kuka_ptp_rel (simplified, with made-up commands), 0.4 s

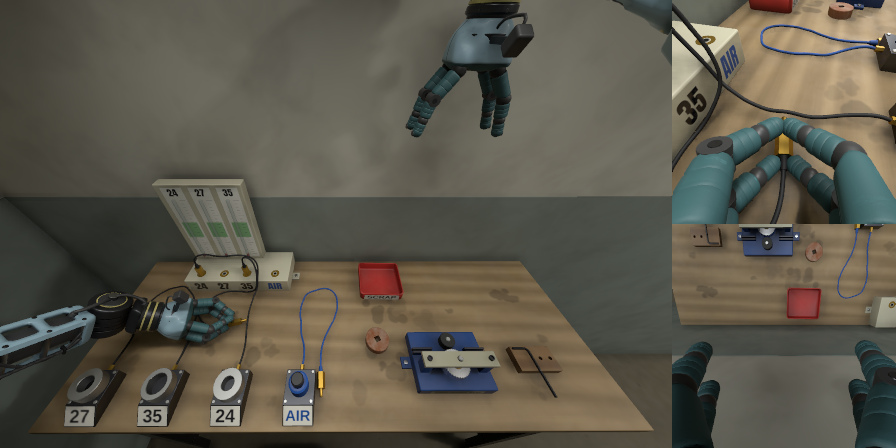R joints 139 13 -132 42 -40 110 109, 532 -203 457, 0 0 -100, 0 100 0, 112, tips 19 -66 131, 19 66 131, -19 66 131, -19 -66 131. L joints 73 84 -110 100 -24 46 160, 406 274 28, 20 -81 -56, -97 -24 0, 0, tips 18 5 131, 19 -7 131, -19 -10 131, -19 10 131. Torso joints 721. Base. Camera 138 0 579, 75 -1 -66, -1 -100 0

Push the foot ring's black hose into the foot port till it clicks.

R: PTP_REL {A1 0.04, A2 0.02, A3 0.00, A4 0.07, A5 0.01, A6 -0.02, A7 0.03}
L: PTP_REL {A1 0.16, A2 0.06, A3 0.11, A4 -0.10, A5 -0.11, A6 0.25, A7 0.22}
L: GRIP(14.3)
L: SET_thumb({thumb_x 0.0, thumb_y 18.0, thumb_z 3.7})
L: SET_index({index_x 0.0, index_y -20.4, index_z 5.7})
L: SET_middle({middle_x 0.0, middle_y -19.5, middle_z 5.0})
L: SET_ring({ring_x 0.0, ring_y 19.6, ring_z 5.0})
